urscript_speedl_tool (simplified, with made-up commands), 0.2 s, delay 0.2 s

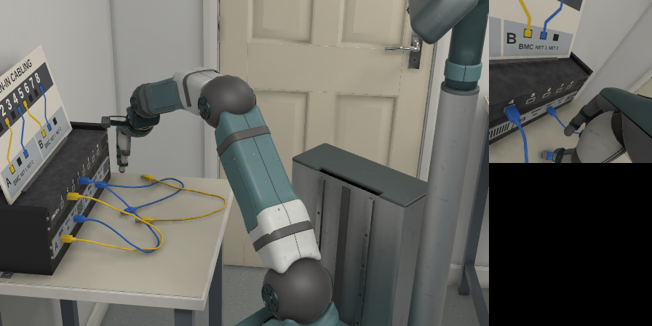R -284 784 1585, -19 98 -6, -28 0 96, 11, tips 15 29 124, 15 66 126, 6 43 74. Base. Camera 949, 1 44 90, 100 -1 0

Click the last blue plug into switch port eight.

speedl(in_tool([0.011, -0.007, 0.000, -0.01, -0.02, 0.00]), a=5)
rq_move(225)
set_thumb([0.000, 0.000, 0.000])
set_index([0.000, 0.000, 0.000])
set_middle([0.000, 0.000, 0.000])
set_base([-0.059, 0.000, 0.00])
